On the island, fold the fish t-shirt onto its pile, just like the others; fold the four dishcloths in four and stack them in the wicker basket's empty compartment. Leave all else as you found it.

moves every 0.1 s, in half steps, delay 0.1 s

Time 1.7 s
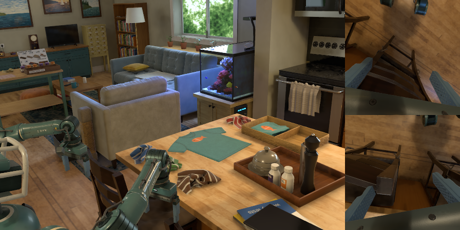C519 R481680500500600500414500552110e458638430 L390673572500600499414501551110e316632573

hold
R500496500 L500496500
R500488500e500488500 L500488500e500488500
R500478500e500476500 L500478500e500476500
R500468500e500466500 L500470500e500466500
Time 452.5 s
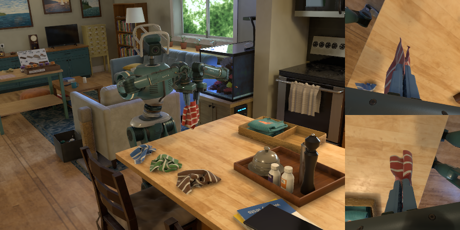C519 R513653724508599511420500560004e436615708 L528658743492599489580500440003e574629806

R489492506500528500500 L511492494500528500500
R489492506500528500500 L511492494500528500500
R489492506500528500500 L511492494500528500500
R489492504502528500500 L509492494498528500500e500488502
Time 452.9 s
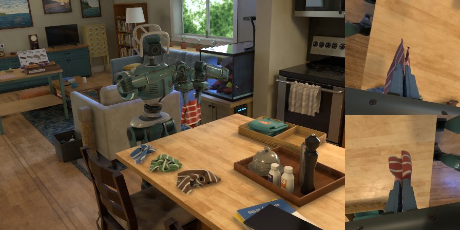C519 R510651725511599508435500576004e433614708 L530656742489599492565501424003e574629805

R494496503502518500500 L506496497498518500500e500488502
hold
R500500500
hold
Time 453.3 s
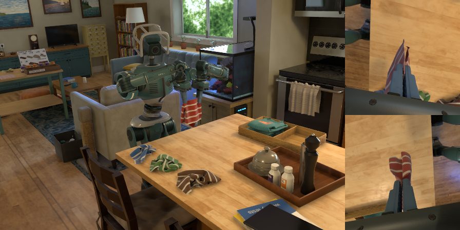C519 R509651726511599508441500581004e431613708 L531655741488599492559500419003e574627806

hold
hold
hold
hold
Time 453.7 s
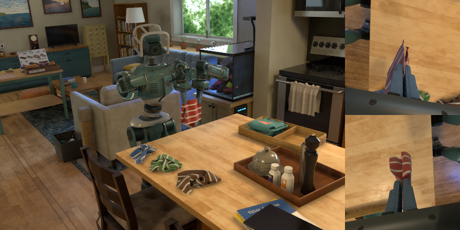C519 R509650726511599508441500581004e431613708 L531655741488599492559500419003e574627806

R500506498500486500500 L491504504500486500500
R501510496500472500500 L479508508500474500500
R501512494500470500500 L476512511500470500500
R499510494500470500500 L476512511500468502500
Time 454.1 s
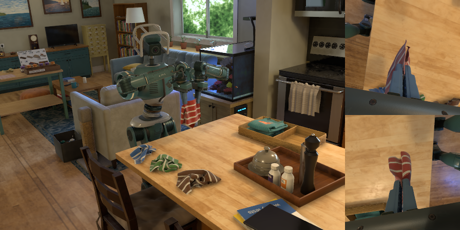C519 R509652725510599510429500570004e432615707 L527657743490599490571500430003e574628806

R499510494500468500500 L476510513500468502500
R501512496500468500500e504504499 L476510513500468502500e498492502
R501512496500468500500 L476510511500468500500
R499510494500468500500 L476510511500470500500
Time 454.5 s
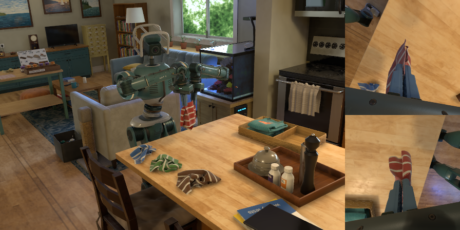C519 R509655724507599512414500551004e433617707 L522659746493599488586500450003e574627805

R499510494500470500500 L476512511500470502500
R498512492500470500500 L475512509500468502500
R497514486500468500500 L469512498502468502500
R494514481500466500500 L462514485502468500500
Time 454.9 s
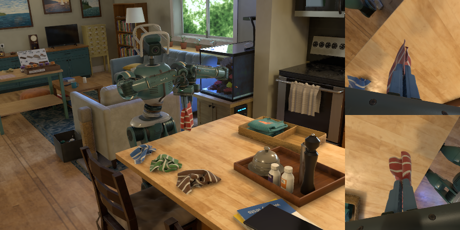C519 R509657722504599514404500528004e434619707 L516662747496599487596501472003e572627803

R491516477500466500500 L461516477500466500500
R491518477498466500500 L461516477498466500500
R492516479498468500500 L461516479500466502500
R492516479500468500500e496502499 L459516479500466502500
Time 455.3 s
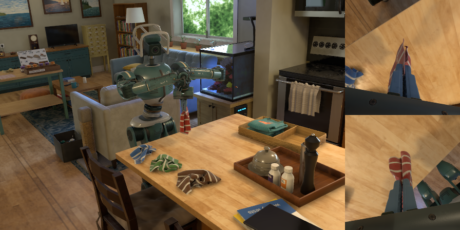C519 R507661717500599514400500503004e434622706 L508666742500599486600500497003e566626795

R491516477500466500500 L459516479500468502500
R491516477500466498500 L461516477500468500500
R492518479500466500500 L461518479500466500500
R494518481500468500500 L464518481498468502500
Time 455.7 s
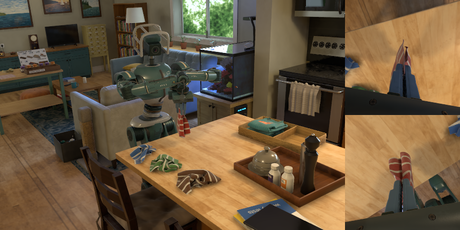C519 R505665712497599514403500477004e433624706 L499669737504599487597500523003e557626787

R508528490499482504500 L490528492499482504500
R523540504497494507500 L517538505497494507500e524520518
R531544510496500509500 L531542510496500509500
R531544510496500509500 L531542510498500511500
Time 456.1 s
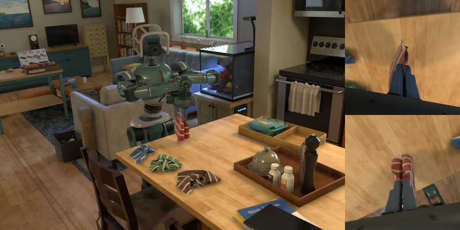C519 R509673712491599512405495469004e439627707 L500677737500599485595505531003e560631789

R529544511498500509500 L528542509498500509500
R529542511498500509500e542510516 L528542509498500509500
R533538512496500509500e549504521 L531538510496500511500
R537534511496500511500 L533532510496500511500
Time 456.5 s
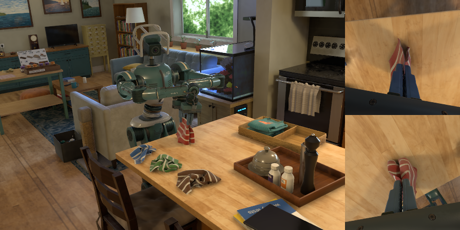C519 R515682714484598509406488469004e449630711 L507686739493598483594513531003e568638797

R537534513496500513500 L533530510496500511500
R537534513496500513500 L533530510496500513500
R537532513496500511500 L533530510496500513500
R539532513494500511500 L533528510494500513500
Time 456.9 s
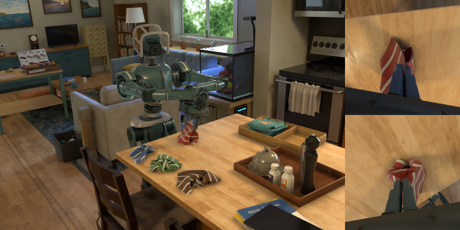C519 R524689717475596507407478470004e463633720 L514693741483597480593522530003e574644807

R537532511494500513500 L533528510494500513500
R535532513496500513500 L533528510496500511500
R531528510496500511500 L528522507498500511500
R524522508496500509500 L520516506498500509500
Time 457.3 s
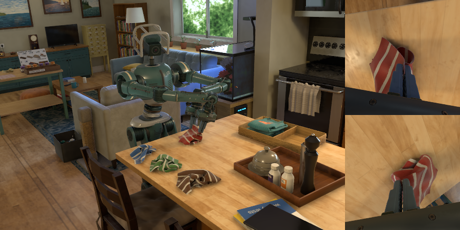C519 R532696719465594504410468471004e478638735 L521699744474594477590532530003e579649816

R515516505497500507500 L517512505496500509500
R505508503 L515510505497500507500
R500502500 L509506502499500504500
hold
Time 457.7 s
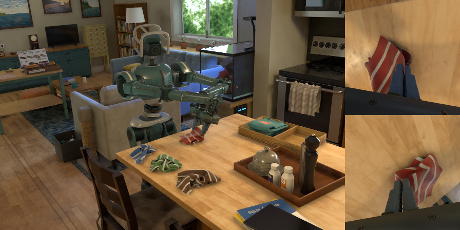C519 R533698720462593502411465471004e484640745 L524701745469592475588537529003e580652821

hold
hold
R500500500500500500516 L500500500500500500517
hold
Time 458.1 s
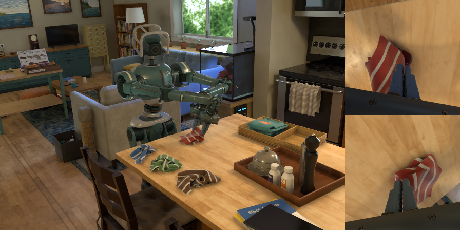C519 R534698720463593502411465471008e484640745 L523701745469592475588537529007e580652821

hold
hold
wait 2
R500500502 L507498503
L513498506
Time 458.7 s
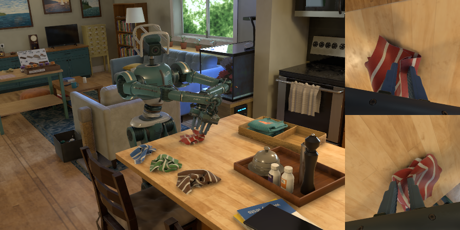C519 R533698720463593502411465471020e484640745 L524701745469592475588537529020e580652822

L511498506
R502498500
hold
hold
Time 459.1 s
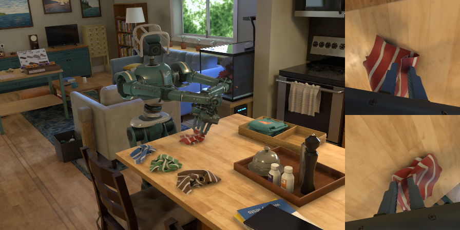C519 R534698720463593502411465471020e485640746 L525701745469592475588538529020e581651823

hold
R489474496500500500510 L508474509500500500510
R480446494 L516446519
R475448497500506498500 L516448521500504498500
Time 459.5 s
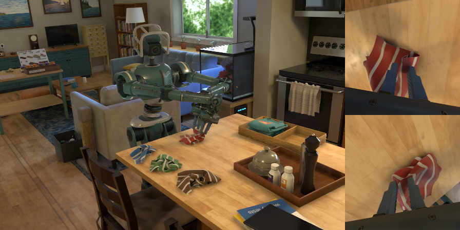C519 R532694720463593502411465471030e480636738 L527697747469592475588538529026e582649825

R476474511499518494500 L516470519501514494500
R474494515498528492500 L519486515500520492500
R474500515498530492500 L519490513500522492500
R475500517498530492500 L517490513500522492500
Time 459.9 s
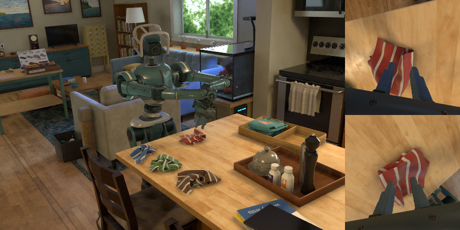C519 R527689722468594506406469485030e469635724 L530690751470593478592534519030e583646828

R475498517498530492500 L517490515500522492500
R476498515498530492500 L519490515500520492500
R477500517499528494500 L519490513500520492500
R477500517499530494500 L519490513500522492500
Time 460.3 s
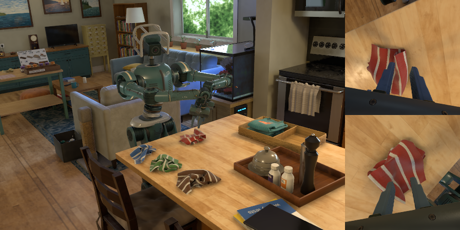C519 R521689726476596511403475507030e459636717 L534688754473595483596528503030e584644829

R476500515498530492500 L519490513500522492500
R476500515498530492500e459498476 L517490515500520492500
R476500515498528492500 L517490515500520492500
R476498515498528492500 L517488513500522490500
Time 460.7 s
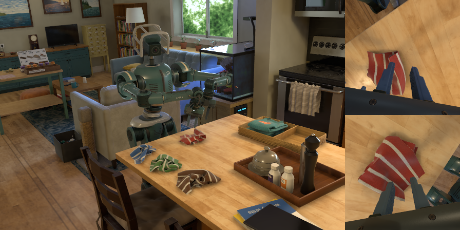C519 R516689729484598515406481529030e449636711 L538685757476596487597522487030e584642831

R476500515498530492500 L519490513500522490500
R478504514498530492500 L517490513500522492500
R481510516497532494500 L517492513497526494500
R483514518496532499500 L517492513495528495500
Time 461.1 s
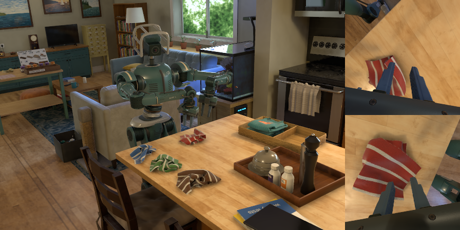C519 R511689733494599515414487550030e441638708 L542683760480598491594516470030e585640832

R485516519496532499500 L515492513495528493500
R485516519495532497500 L514492511495528493500
R485516517495534497500 L514492509495528493500
R485516517498534498500 L514492511495528495500e503490516
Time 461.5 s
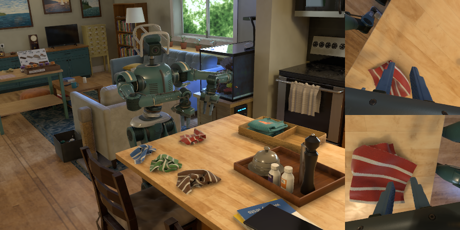C519 R508693737500599513430491570030e436640706 L545681763482598491586511450030e585639835

R485518515498532498500e483502495 L516492511495528495500
R483518518495532497500 L514492511495530493500
R483514516495532497500 L514492511495528493500
R485516517495532497500 L514492511495528495500
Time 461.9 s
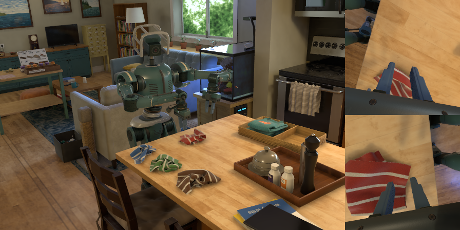C519 R504696741504599509449494586030e433641705 L549679765485598490573504431030e586638839

R485516517496534499500 L514492511495528495500
R488512513498526498500 L512496510497522494500
R495506505
R498502500500502500500
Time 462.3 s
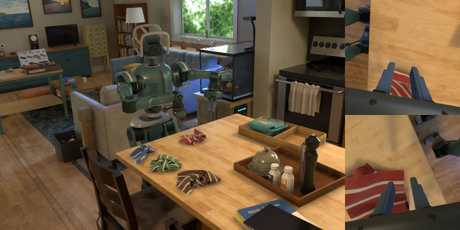C519 R501699744507600505468497595030e431642705 L551678767486598490559500419030e586638841

R500500500
L500500500
R502508500498504500500
R506522497494514503500
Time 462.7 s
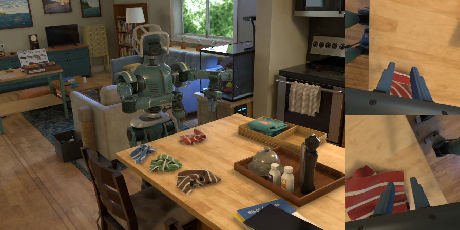C519 R501700744507600505470498595030e432643705 L551678767486599490559500419030e586638841

R509534494493522505500
R509536492493524505500
R507530495494518503500
R504520497496508501500
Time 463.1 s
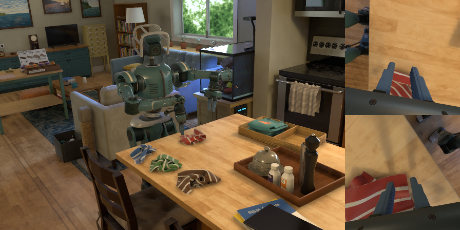C519 R503707743504600499485502599030e436646707 L552678767486599490559500419030e586638841

R500514500
R500512500
R500512500
R500512500
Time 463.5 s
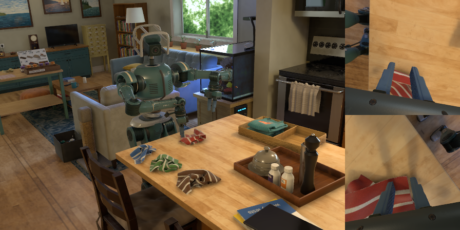C519 R503710743504600498486502599030e436647707 L551678767486599490559500419030e586638841

R500508500
R500506500
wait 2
R500506498500500500493
hold
R501506496
R501506494
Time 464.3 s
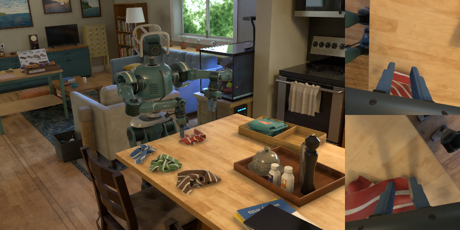C519 R503711743504600498486503599030e436647707 L551678767486599490559500419030e586638841

R501506494
R499506496502500500493
R499506494
R500506498500500502493
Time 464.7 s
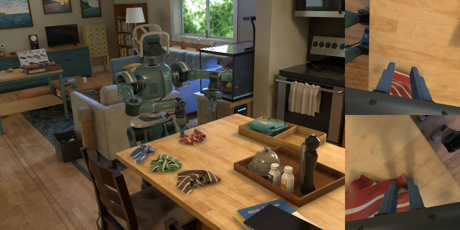C519 R503711742504600498486503599017e436647707 L551678767486599490559500419030e586638841

R500506498500500502500
R498506500502500500496
hold
hold
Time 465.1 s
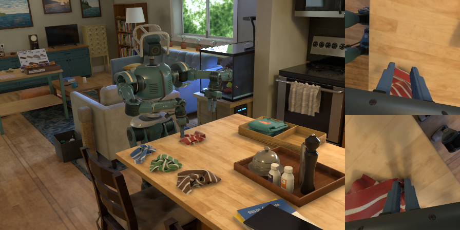C519 R503711741504600498486503599009e435647707 L551678767486599490559500419030e586638841

R498504502500500502496
R498502502
R498500500
hold
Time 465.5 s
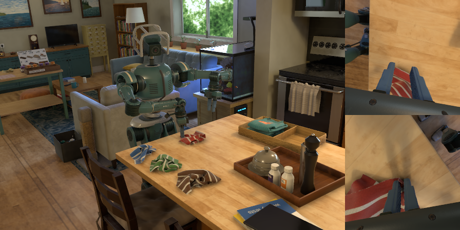C519 R503711741504600498486503599008e436647707 L551678767486599490559500419030e586638841

R500500500500500500497
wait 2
R502480498502498498500
R502462498503494495500e493476495
R502456498503494495500
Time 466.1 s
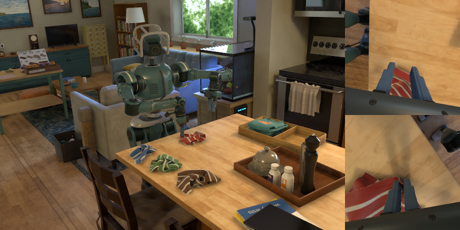C519 R503706741505600499484502599008e435645706 L551678767486599490559500419030e586638841

R502456498504494497500
R502456498504494497500 L500500500
R502454498503492495500
R505442495503488495500
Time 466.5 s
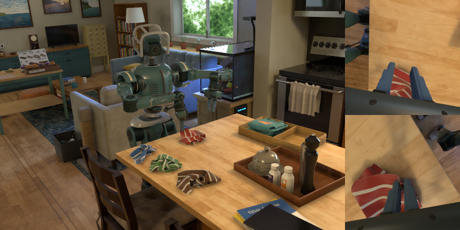C519 R504696740508600502479500598008e433640705 L551678767486599490559500419030e586638841

R509428492503486493500
R511422492503486493500
R511422492503484493500
R510422490503484493500e494462499
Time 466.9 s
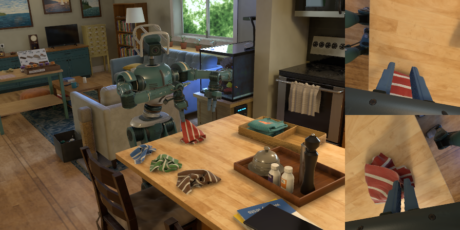C519 R506679739513599505468500595008e431633705 L551678767486599490559500419030e586638841

R510422490503484493500
R511422492503484493500
R511422494502484491500
R509424494504486491500
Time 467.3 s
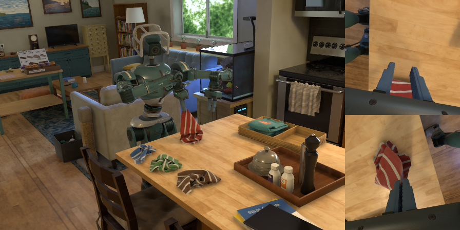C519 R509662736518598509456500590003e431626705 L551678767486599490559500419030e586637841

R507424495505488493500
R507428495505490493500
R507428496505490493500
R507426496505488493500e504468507
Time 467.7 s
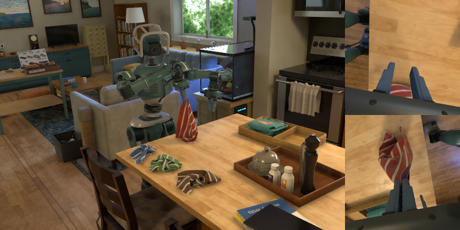C519 R510645735523596514449499586003e432620706 L551678767486599490559500419030e586637841

R505428495505488493500
R505428495504488491500
R506432497505490493500
R504460499503494495500
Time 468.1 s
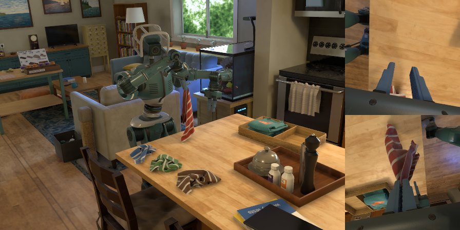C519 R512629734527594520442499581003e434614708 L551678767486599490559500419030e586638841

R502488500
hold
hold
hold
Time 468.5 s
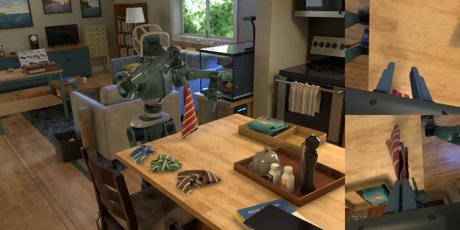C519 R512628734528594520441500581003e434614708 L551678767486599490559500419030e586638841

R500500500
hold
hold
hold
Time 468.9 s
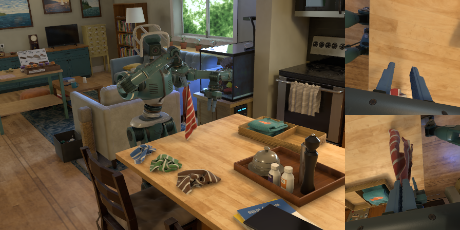C519 R512628734528594520441500581003e434614708 L551678767486599490559500419030e586638841

hold
hold
hold
hold
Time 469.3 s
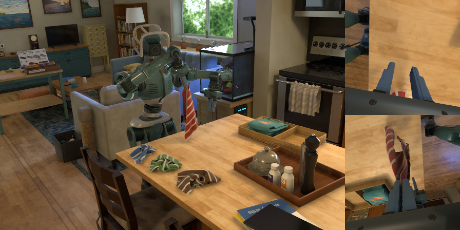C519 R512628734528594520441500581003e434614708 L551678767486599490559500419030e586638841

hold
hold
hold
hold
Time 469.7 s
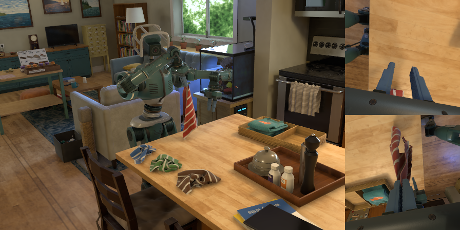C519 R512628734528594520441500581003e434614708 L551678767486599490559500419030e586638841

hold
hold
hold
hold
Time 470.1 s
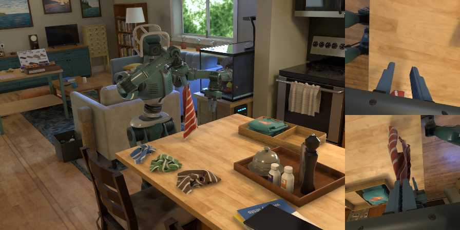C519 R512628734528594520441500581003e434614708 L551678767486599490559500419030e586638841

hold
hold
hold
hold
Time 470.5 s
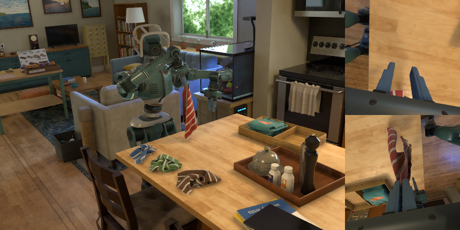C519 R512628734528594520441500581003e434614708 L551678767486599490559500419030e586638841

hold
hold
hold
hold
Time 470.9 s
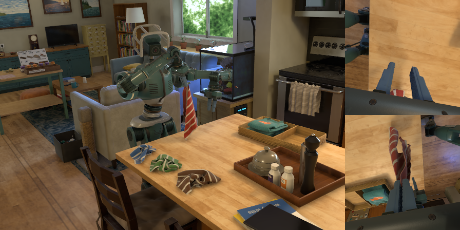C519 R512628734528594520441500581003e434614708 L551678767486599490559500419030e586638841

hold
hold
hold
hold
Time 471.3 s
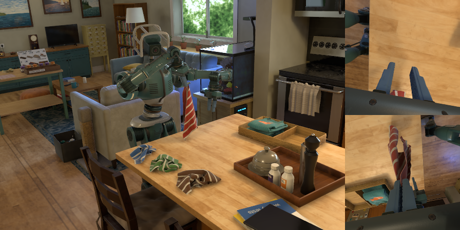C519 R512628734528594520441500581003e434614708 L551678767486599490559500419030e586638841

hold
hold
hold
hold
